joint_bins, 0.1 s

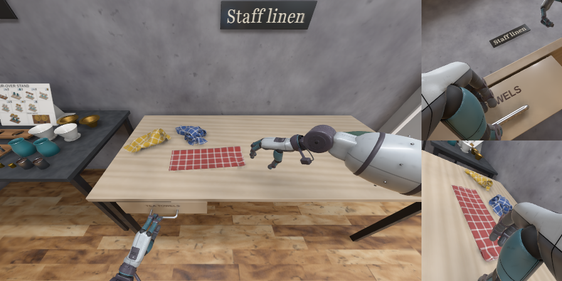R joints 83 70 -72 115 85 -38 -11, 652 -245 950, 10 13 -99, 63 76 16, 70, tips 21 13 153, 30 103 154, 6 103 154. L joints -12 25 -5 103 12 33 6, 464 260 696, 85 -23 -47, -46 12 -88, 33, tips 21 -32 153, 30 -85 154, 6 -85 154. Torso joints 483. Base. Head 0 40. Camera 199 0 1456, 76 0 -64, 0 -100 0

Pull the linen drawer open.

128 128 128 128 128 128 128 150 128 128 128 128 128 128 128 128 128 129 128 127 127 128 128 128 71 128 128 128 128 128 128 128 128 128 128 128 128 128 128 128
